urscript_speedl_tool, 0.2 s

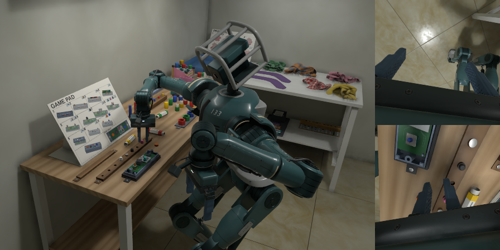R -173 767 1382, 0 100 0, -99 0 -12, 23. L 57 601 740, 0 100 0, -37 0 93, 110. Base. Camera 838, 2 44 90, 100 -5 0

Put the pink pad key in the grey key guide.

speedl(in_tool([-0.192, 0.014, 0.044, 0.03, -0.02, 0.38]), a=5) # right
rq_move(203) # right
speedl(in_tool([0.000, 0.000, 0.000, 0.00, 0.00, 0.00]), a=5) # left
rq_move(0) # left
set_base([0.000, 0.000, 0.00])
